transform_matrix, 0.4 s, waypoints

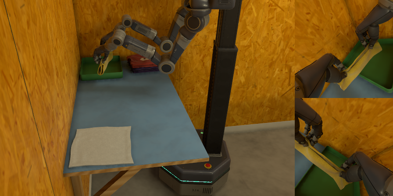R 608 -86 947, 12 2 -99, 98 13 13, 2, tips 15 36 125, 22 52 126, 4 54 125, -12 45 120, -28 49 109. L 601 64 947, 12 -23 -97, -91 36 -19, 1, tips 13 -44 124, 16 -60 126, 4 -60 123, -13 -57 120, -28 -57 109. Base. Camera 235 1554 1564, 6 -86 -50, -100 -6 -1
right matrix: -0.129 0.984 0.123 0.608 0.992 0.127 0.022 -0.086 0.006 0.125 -0.992 0.947; gripper: 0.002; thumb: 0.015 0.036 0.125; index: 0.022 0.052 0.126; middle: 0.004 0.054 0.125; ring: -0.012 0.045 0.120; little: -0.028 0.049 0.109
left matrix: -0.389 -0.914 0.115 0.601 -0.906 0.358 -0.226 0.064 0.165 -0.192 -0.967 0.947; gripper: 0.001; thumb: 0.013 -0.044 0.124; index: 0.016 -0.060 0.126; middle: 0.004 -0.060 0.123; ring: -0.013 -0.057 0.120; little: -0.028 -0.057 0.109
base: 0.000 0.000 0.000

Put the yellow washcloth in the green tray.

right matrix: -0.126 0.938 0.322 0.728 0.992 0.129 0.013 -0.181 -0.030 0.321 -0.946 0.933; gripper: 0.000; thumb: 0.019 0.073 0.108; index: 0.019 0.030 0.116; middle: 0.004 0.047 0.121; ring: -0.012 0.044 0.120
left matrix: -0.398 -0.867 0.300 0.698 -0.916 0.361 -0.174 -0.034 0.042 -0.344 -0.938 0.931; gripper: 0.000; thumb: 0.019 -0.075 0.107; index: 0.019 -0.038 0.117; middle: 0.004 -0.057 0.122; little: -0.027 -0.058 0.109
